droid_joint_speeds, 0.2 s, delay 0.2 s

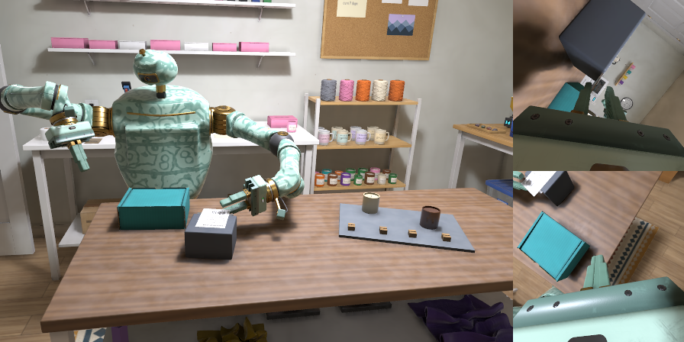R joints 136 48 -107 97 -92 76 -16, 594 -194 187, 37 35 -86, 67 -74 -2, 0. L joints 95 42 -88 56 -32 69 0, 689 187 86, 26 -94 -21, 39 -10 91, 25. Torso joints 197. Base. Camera 1704 80 528, -93 18 -31, 18 98 2

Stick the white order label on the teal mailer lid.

[0.00, 0.00, 0.00, 0.00, 0.00, 0.00, 0.00, 1.00, 0.00, -0.01, 0.00, -0.03, 0.00, 0.02, -0.02, 0.82, 0.000, 0.000, 0.000, 0.00]
